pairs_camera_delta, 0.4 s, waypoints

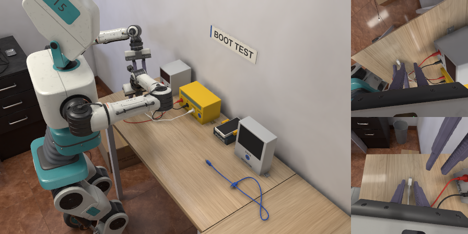R -216 -92 1828, -20 36 91, 92 -25 30, 30. L -178 -186 1836, 11 96 26, 97 -17 20, 30. Base. Camera 1109, 0 -77 -63

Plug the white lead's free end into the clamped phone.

R: position x=-2 y=+2 z=+7 rotation rx=+0.1 ry=+0.6 rz=+0.3 grip=-30 | L: position x=+0 y=+0 z=-1 | base forward=-1 left=+0 turn_left=+0.0
